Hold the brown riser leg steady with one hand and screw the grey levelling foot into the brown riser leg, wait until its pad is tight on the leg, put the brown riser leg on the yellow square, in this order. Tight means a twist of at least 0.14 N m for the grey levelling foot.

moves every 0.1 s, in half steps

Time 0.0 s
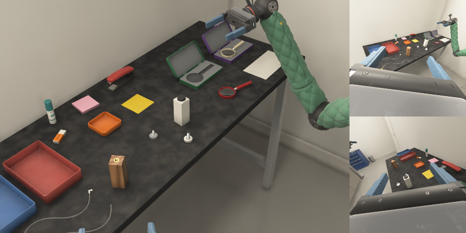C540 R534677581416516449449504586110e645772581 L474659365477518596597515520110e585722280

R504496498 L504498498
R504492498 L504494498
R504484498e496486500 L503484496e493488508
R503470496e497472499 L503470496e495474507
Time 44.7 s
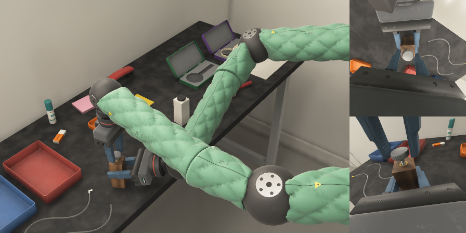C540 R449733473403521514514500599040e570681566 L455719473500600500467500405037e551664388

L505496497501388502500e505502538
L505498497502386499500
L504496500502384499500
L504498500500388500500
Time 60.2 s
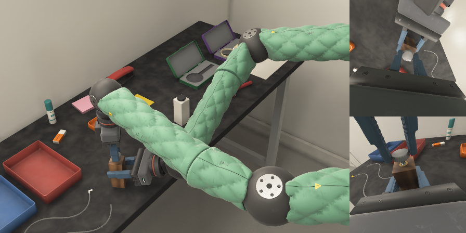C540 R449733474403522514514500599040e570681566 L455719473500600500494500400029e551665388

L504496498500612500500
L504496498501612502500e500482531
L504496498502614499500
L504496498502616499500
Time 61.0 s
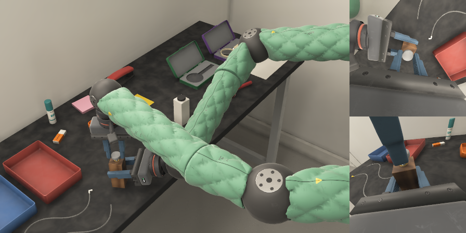C540 R449733474403522514514500599040e570681566 L455719473500600500401500513029e550661387

L504496500500614500500
L504496500500614500500e504486536
L505496497502614499500
L505498497500614500500
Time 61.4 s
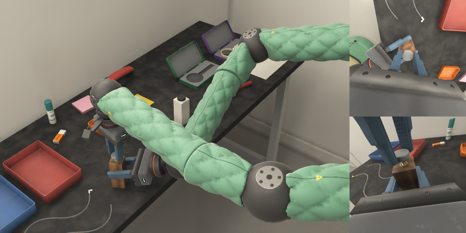C540 R449733473403521514514500599040e570681566 L455719473500600500434500575029e550659386

L504498500500616500500
L504496500500614500500
L504498500500614500500e504490540
L505498497500612500500
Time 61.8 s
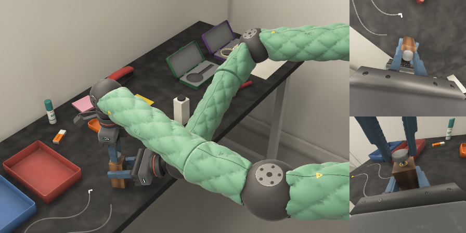C540 R449733473403521514514500599040e570681566 L455719473500600500522500598029e550658386

L505498497500606500514
L504498498500572500508
L504496498500530500500
L504496498
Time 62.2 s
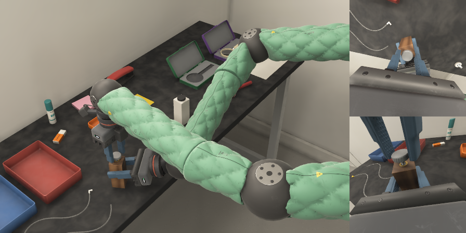C540 R449733473403521514514500599040e570681566 L455719473499600500560500580037e550658386

hold
hold
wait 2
L505496497500454500500
L505496497502408499500e504502540
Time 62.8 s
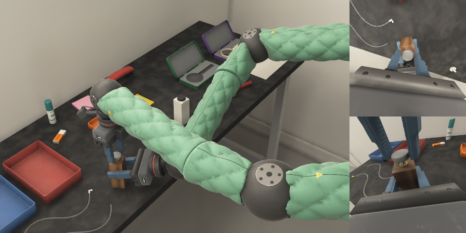C540 R449733473403521514514500599040e570681566 L455719473500600500550500587037e550658386

L504496498502388499500
L503494496500386500500
L505496497500386500500
L505498497500388500500e507506541
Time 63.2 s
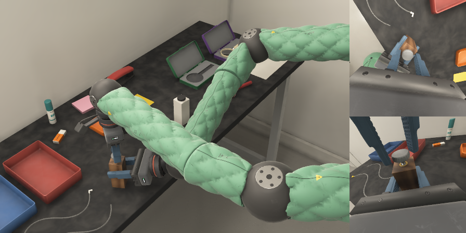C540 R449733473403521514514500599040e570681566 L455719473500600500461500592037e550659386

L504498498500386500500
L504496498500386500500
L504496498500384500500
L504496498500388500500e507500541
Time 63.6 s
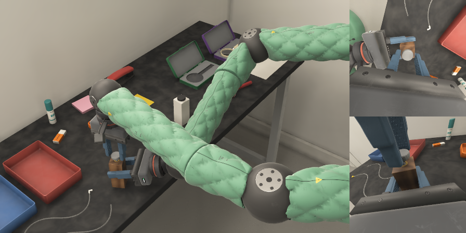C540 R449733473403521514514500599040e570681566 L455719473500600500405500532037e550661387

L505496497500388500500
L505496496500386500500
L504496498500384500500
L504496498500386500500e508500543
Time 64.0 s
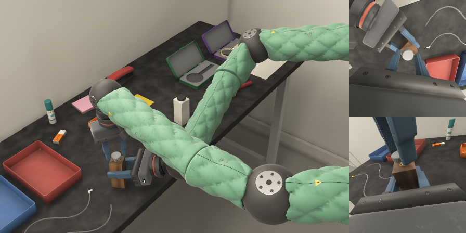C540 R449733473403521514514500599040e570682566 L455719473500600500412500452037e551663387

L504496498500386500500
L503496496501386502500
L506498499500386500500
L505496497500386500500e506498539
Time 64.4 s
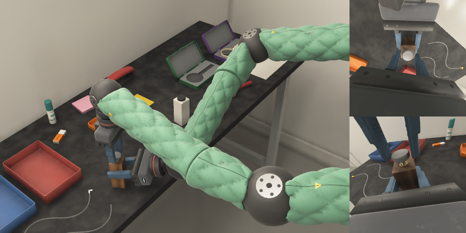C540 R449733473403521514514500599040e570681566 L455719473500600500476500403037e551665388

L504496498500386500500
L503494496501384502500
L505496497501386502500
L505498497502388499500
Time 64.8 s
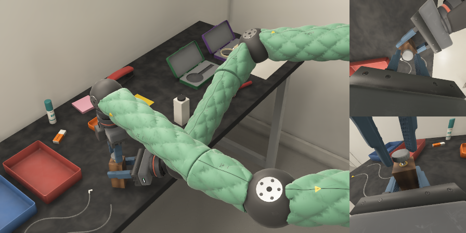C540 R449733473403521514514500599040e570682566 L455719472500600500556500417037e552667388

L504496500502386499500e509498540
L504496500500386500500
L504496498500388500500
L505496497500384500500
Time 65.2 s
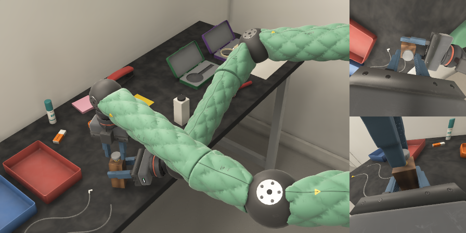C540 R449733473403521514514500599040e570681566 L455719473500600500599500485037e553669390

L505496497500386500500e507496537
L504496498500392500463
L503496496501434502500
L504496498501486502500
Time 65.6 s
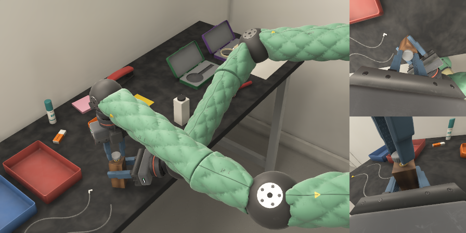C540 R449733473403521514514500599040e570681566 L455719473500600500590500544029e553671390

L504496498500544500500
L504496498500590500500
L504496498500612500500e499472530
L504496498500614500500
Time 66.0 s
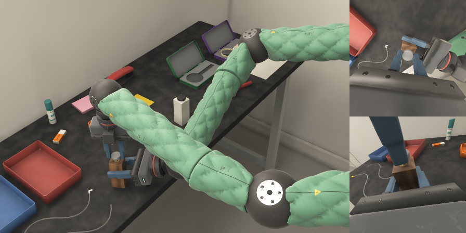C540 R449733473403521514514500599040e570681566 L455719473500600500598500482029e553669390

L504496498500614500500
L504496500501614502500
L504496498501612502500e500478527
L504496498500612500500
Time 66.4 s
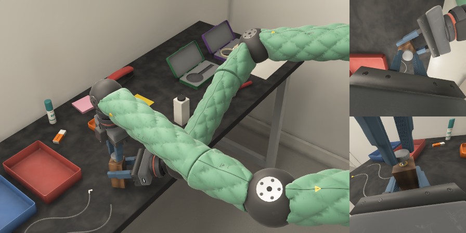C540 R449733473403521514514500599040e570681566 L455719473500600500561500421029e552667389

L504496498500612500500
L504496500500614500500
L504496498500612500500e502482532
L504496498502612499500
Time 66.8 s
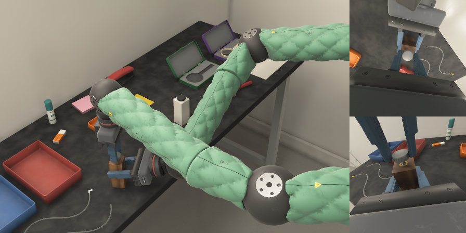C540 R449733474403521514514500599040e570681566 L455719473500600499474499403029e551665388

L505496497502612499500
L505496497500614500500
L504496500500612500500e505484533
L504496498502614499500
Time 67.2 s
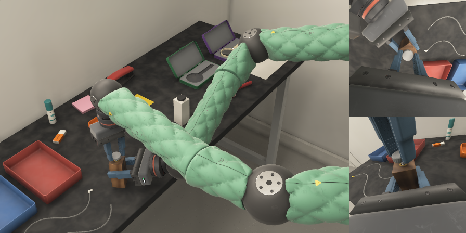C540 R449733474403521514514500599040e570682566 L455719473500600499412499453029e551663387

L504496498502614499500
L504496498500614500500
L504496500500612500500e503484538
L504496500500614500500
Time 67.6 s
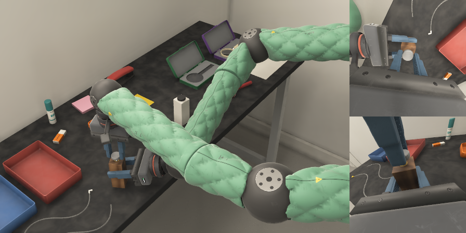C540 R449733474403522514514500599040e570682566 L455719473500600500403500524029e550661387

L505496497500612500500
L504498498500614500500
L504498498500616500500
L504496498500614500500e504490540
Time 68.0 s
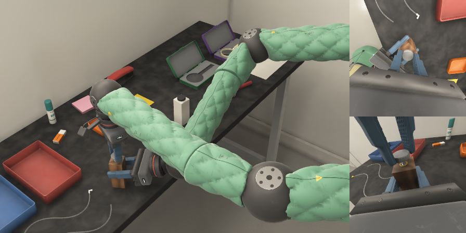C540 R449733473403522514514500599040e570682566 L455720473500600500461500592029e550660386

L504496498500614500500
L504498498500612500500
L505498497500614500500e505494538
L505498497500608500515
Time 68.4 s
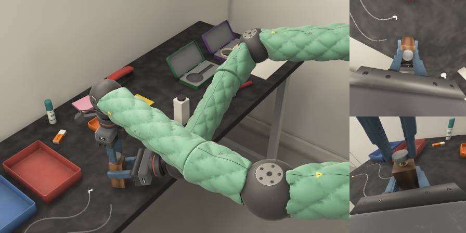C540 R449733473403521514514500599040e570681566 L455720473500600500541500591029e550658386

L505498497500570500508
L504496498500530500500
L504496498500508500500
hold
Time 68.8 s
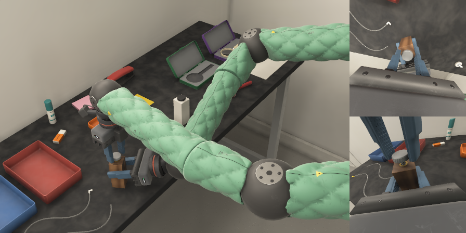C540 R449733473403521514514500599040e570681566 L455720473500600500561500580037e550658386

hold
hold
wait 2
L504496498500454500500
L504496498500406500500
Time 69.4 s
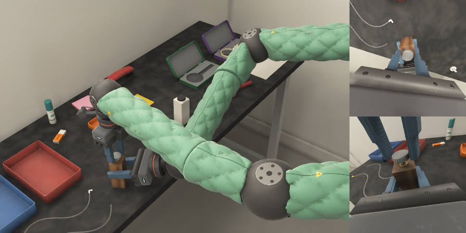C540 R449733473403521514514500599040e570681566 L455720473500600500541500591037e550658386

L505496497500386500500e508504539
L505496497500388500500
L503496496500386500500
L504498498500386500500
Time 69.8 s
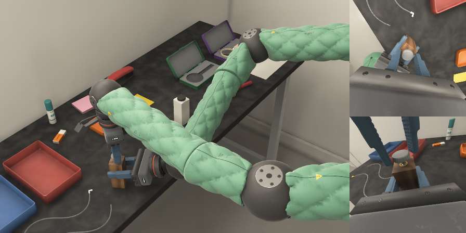C540 R449733473403521514514500599040e570681566 L455720473500600500461500592037e550659387

L505498497500386500500e508504539
L505496497501384502500
L503494496501386502500
L504496498500386500500
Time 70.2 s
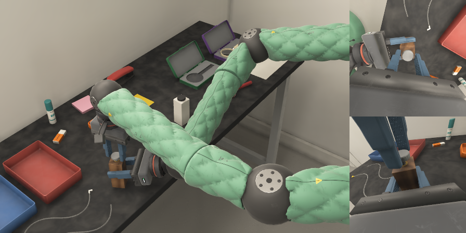C540 R449733473403521514514500599040e570681566 L455720472500600500410499543037e550661386

L504496500500386500500e507502546
L504496500500386500500
L504496498500384500500
L505496497502384499500e506502539
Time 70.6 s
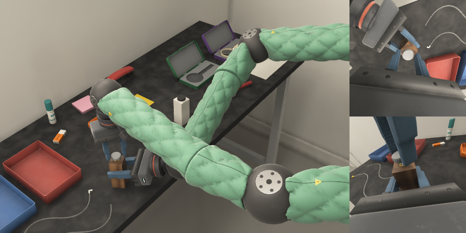C540 R449733473403521514514500599040e570682566 L455720473500600500412500453037e551663388

L505498496500384500500
L503496496500384500500
L504496500500388500500
L504494498501384502500e507502537
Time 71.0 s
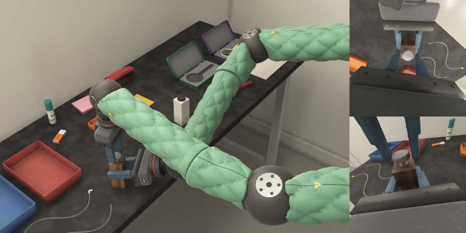C540 R449733473403521514514500599040e570682566 L455720473500600500476500403037e551665388

L505496497501388502500
L505496496500386500500
L505496497502384499500e507502541
L504496500502384499500
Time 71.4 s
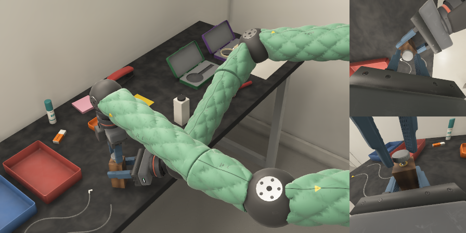C540 R449733473403521514514500599040e570682566 L455720473500600500556500417037e552667389

L504496498501386502500
L504498500500386500500e509498540
L504496498500388500500
L504494498500386500500
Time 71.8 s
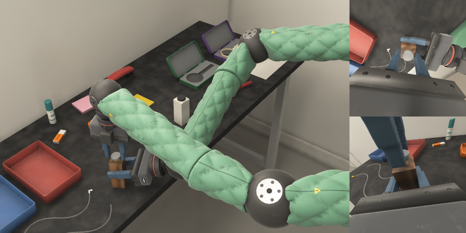C540 R449733473403521514514500599040e570682566 L455719473500600500599500485037e552668390

L505496497500386500500
L505498497500392500463e508498539
L504496498501434502500
L504494498501484502500
